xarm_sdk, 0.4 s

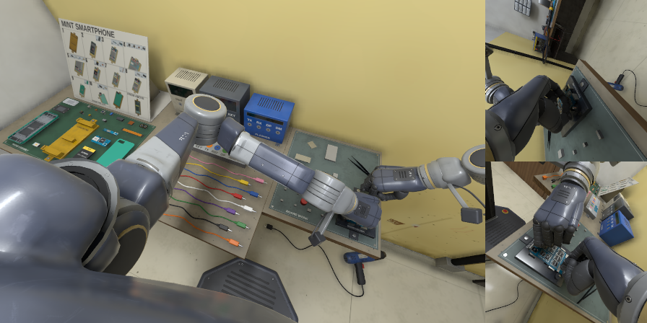R 449 -233 43, 0 1 -100, -8 100 1, 0, tips 21 44 81, 18 48 125, 6 44 75, -10 40 66, -23 38 59. L 393 -197 22, 46 -12 -88, 11 99 -8, 0, tips 17 -41 106, 19 -50 107, 6 -46 60, -10 -44 54, -23 -43 50. Base. Camera 100 25 568, 52 21 -83, 37 -93 0
right.set_servo_cartesian([449.1, -232.7, 42.8, 179.6, 0.0, -175.3])
right.set_gripper_position(0)
right.move_thumb(21.1, 43.6, 80.6)
right.move_index(17.5, 47.8, 124.6)
right.move_middle(5.9, 43.5, 74.6)
right.move_ring(-10.0, 40.0, 66.3)
right.move_little(-22.5, 38.4, 59.4)
left.set_servo_cartesian([393.2, -197.3, 22.4, -174.9, 27.9, 176.2])
left.set_gripper_position(0)
left.move_thumb(17.3, -40.8, 105.6)
left.move_index(19.4, -50.5, 106.7)
left.move_middle(6.4, -46.0, 60.2)
left.move_ring(-10.0, -43.7, 54.0)
left.move_little(-22.6, -43.2, 49.5)
base.move(0.0, 0.0, 0.0)

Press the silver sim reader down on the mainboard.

right.set_servo_cartesian([450.8, -231.3, 47.2, 179.6, 0.0, -176.8])
right.move_thumb(21.1, 43.7, 80.6)
right.move_index(17.5, 47.8, 124.8)
right.move_middle(6.0, 44.0, 74.7)
right.move_ring(-9.9, 39.8, 66.5)
right.move_little(-22.5, 38.4, 59.3)
left.set_servo_cartesian([393.4, -197.3, 22.6, -174.9, 27.9, 176.2])
left.set_gripper_position(1)
left.move_thumb(17.3, -39.8, 104.6)
left.move_index(19.4, -51.5, 106.7)
left.move_middle(6.5, -44.4, 64.0)
left.move_ring(-9.8, -42.7, 57.2)
left.move_little(-21.8, -41.7, 51.5)
base.move(-0.1, 0.0, 0.0)
